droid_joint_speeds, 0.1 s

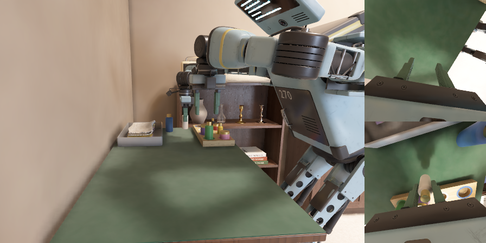R joints 123 46 -108 96 93 -77 50, 533 -262 104, 0 0 -100, -1 -100 0, 31. L joints 119 35 -83 102 -86 98 -18, 498 153 212, 0 -1 -100, -99 -10 0, 55. Torso joints 407. Base. Camera 643 915 338, -8 -98 -21, -100 8 0

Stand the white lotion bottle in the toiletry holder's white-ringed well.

[0.28, 0.36, -0.29, 0.43, 0.02, 0.10, 0.03, 0.74, 0.04, 0.00, 0.02, 0.01, 0.02, 0.02, 0.01, 0.50, -0.012, 0.000, 0.000, 0.00]
